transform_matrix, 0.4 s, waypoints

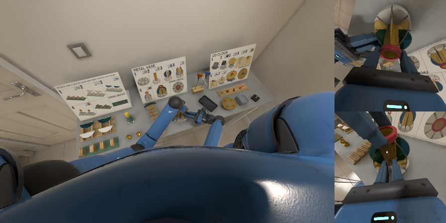R 410 -221 79, 54 73 -42, 81 -59 0, 14. L 440 -172 138, 28 -32 -90, 75 66 0, 57. Base. Camera 91 -10 857, 43 -7 -90, -16 -99 0
right matrix: 0.250 0.805 0.537 0.410 0.338 -0.593 0.731 -0.221 0.907 -0.001 -0.421 0.079; gripper: 0.014
left matrix: -0.596 0.751 0.284 0.440 0.681 0.660 -0.318 -0.172 -0.426 0.003 -0.905 0.138; gripper: 0.057
base: 0.000 0.000 0.000

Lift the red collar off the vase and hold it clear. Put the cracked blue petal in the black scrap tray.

right matrix: 0.250 0.805 0.538 0.410 0.339 -0.593 0.730 -0.222 0.907 0.000 -0.421 0.079; gripper: 0.000
left matrix: -0.602 0.749 0.277 0.439 0.676 0.662 -0.323 -0.172 -0.426 -0.007 -0.905 0.140; gripper: 0.047
